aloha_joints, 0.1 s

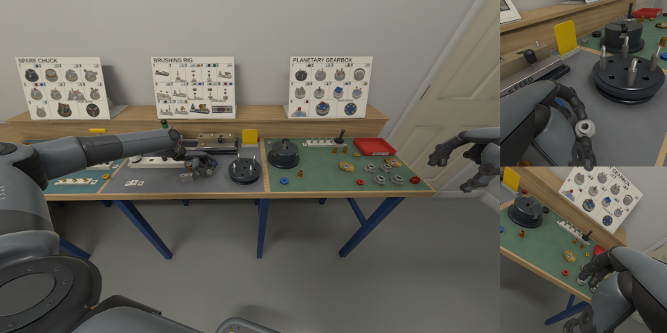R joints 84 117 -68 130 100 -59 28, 500 -340 1144, 0 0 -100, 99 17 0, 62, tips 17 7 124, 27 86 125, 6 86 125, -13 40 67. L joints 60 83 -77 88 134 -38 -12, 594 335 883, -18 -47 -87, -96 27 6, 12, tips 17 -26 108, 26 -64 110, 6 -45 64, -13 -42 57. Torso joints 636. Base. Head 15 42. Camera 131 22 1398, 72 19 -67, 26 -97 0
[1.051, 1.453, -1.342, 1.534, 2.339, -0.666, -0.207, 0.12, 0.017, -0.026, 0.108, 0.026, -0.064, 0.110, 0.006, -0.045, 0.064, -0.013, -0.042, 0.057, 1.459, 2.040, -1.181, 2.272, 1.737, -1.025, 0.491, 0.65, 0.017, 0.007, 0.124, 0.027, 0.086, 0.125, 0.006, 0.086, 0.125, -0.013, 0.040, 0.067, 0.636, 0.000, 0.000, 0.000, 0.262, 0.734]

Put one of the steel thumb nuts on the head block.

[1.070, 1.467, -1.365, 1.569, 2.292, -0.638, -0.171, 0.00, 0.018, -0.030, 0.106, 0.025, -0.058, 0.106, 0.006, -0.045, 0.064, -0.013, -0.041, 0.057, 1.459, 2.042, -1.182, 2.273, 1.738, -1.024, 0.490, 0.65, 0.017, 0.007, 0.124, 0.027, 0.087, 0.125, 0.006, 0.086, 0.125, -0.013, 0.040, 0.067, 0.636, 0.000, 0.000, 0.000, 0.262, 0.734]
